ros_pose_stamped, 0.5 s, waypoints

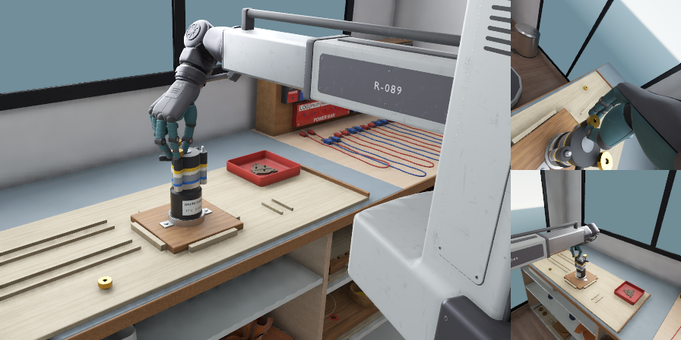R 595 344 199, 0 -2 -100, -60 80 -1, 17, tips 15 32 121, 24 63 123, 7 65 123, -8 30 73, -17 31 64. Base. Camera -399 533 572, 87 -31 -38, -32 -95 3
pose: {position: {x: 0.5948, y: 0.3445, z: 0.1992}, orientation: {x: 0.318, y: -0.948, z: 0.007, w: 0.003}}
gripper: {position: 0.0172}
thumb: {thumb_x: 0.0150, thumb_y: 0.0316, thumb_z: 0.1213}
index: {index_x: 0.0238, index_y: 0.0628, index_z: 0.1229}
middle: {middle_x: 0.0067, middle_y: 0.0648, middle_z: 0.1226}
ring: {ring_x: -0.0079, ring_y: 0.0296, ring_z: 0.0730}
little: {little_x: -0.0167, little_y: 0.0308, little_z: 0.0644}
base: {forward: 0.0000, left: 0.0000, turn_left: 0.000}

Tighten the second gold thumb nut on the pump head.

pose: {position: {x: 0.5940, y: 0.3468, z: 0.1987}, orientation: {x: -0.264, y: -0.964, z: 0.006, w: -0.003}}
gripper: {position: 0.0018}
thumb: {thumb_x: 0.0166, thumb_y: 0.0445, thumb_z: 0.1172}
index: {index_x: 0.0228, index_y: 0.0578, index_z: 0.1209}
middle: {middle_x: 0.0055, middle_y: 0.0578, middle_z: 0.1196}
ring: {ring_x: -0.0077, ring_y: 0.0276, ring_z: 0.0657}
little: {little_x: -0.0157, little_y: 0.0305, little_z: 0.0591}
base: {forward: 0.0009, left: -0.0005, turn_left: 0.000}
